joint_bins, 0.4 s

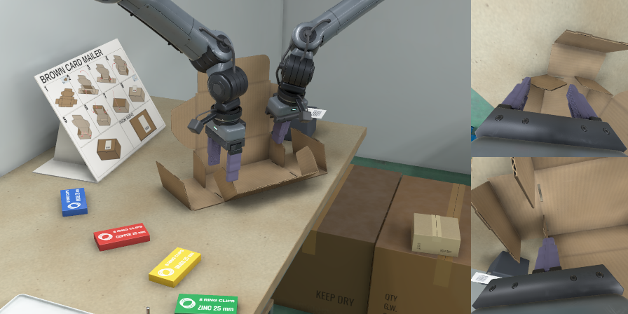R joints 51 26 -106 90 -40 -49 137, 390 -90 885, 32 1 -95, -3 100 0, 0. L joints 64 28 -126 105 -43 -39 68, 282 146 895, 10 -1 -99, 99 -1 10, 73. Torso joints 659. Base. Camera -870 853 1517, 77 -50 -40, -54 -84 1

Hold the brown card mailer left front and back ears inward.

128 128 128 128 128 128 128 0 132 126 135 113 125 143 120 197 128 128 128 128
